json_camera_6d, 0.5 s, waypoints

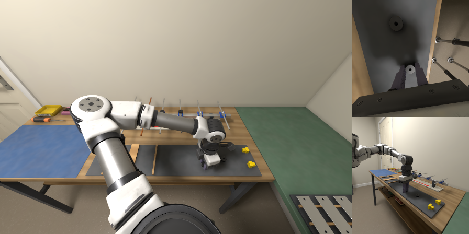R 129 213 578, 0 75 66, 25 64 -72, 25. Base. Head 0 42. Camera 1367, 0 -74 -67
{"arm": {"position": [0.129, 0.213, 0.578], "rotation": [0.969, -0.167, 0.181, 0.246, 0.644, -0.725], "gripper": 0.025}, "base": [0.000, 0.000, 0.000], "head": [0.002, 0.731]}

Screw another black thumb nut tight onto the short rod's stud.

{"arm": {"position": [0.129, 0.184, 0.551], "rotation": [0.932, -0.245, 0.267, 0.362, 0.619, -0.697], "gripper": 0.014}, "base": [0.000, 0.000, 0.000], "head": [0.002, 0.731]}
